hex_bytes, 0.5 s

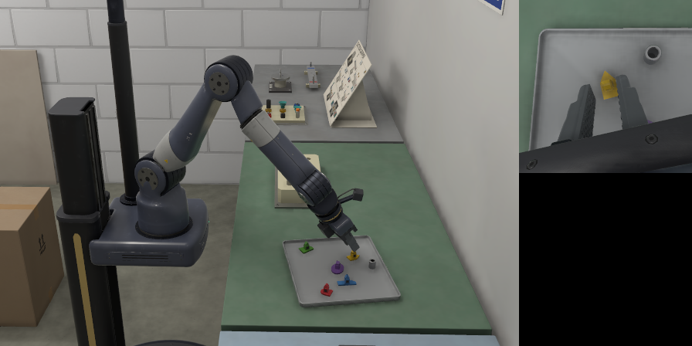R 239 875 1418, 48 85 23, 42 1 -91, 25. Base. Camera 930, 0 43 90, 100 0 0

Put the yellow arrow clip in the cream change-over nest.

7D38029367F67FB81BC5A800800800
